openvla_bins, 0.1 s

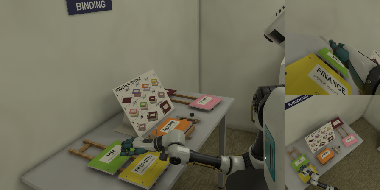R -48 279 1060, -46 76 46, -84 -54 4, 0, tips 64 96 80, 23 81 105, 5 84 111, -13 78 106, -32 69 91. Base. Camera 696, -9 -93 -36

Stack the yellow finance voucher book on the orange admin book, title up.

129 134 130 128 128 128 0 128 128 128 128 128 128 128 128 128 128 128 128 128 128 128 128 128 128
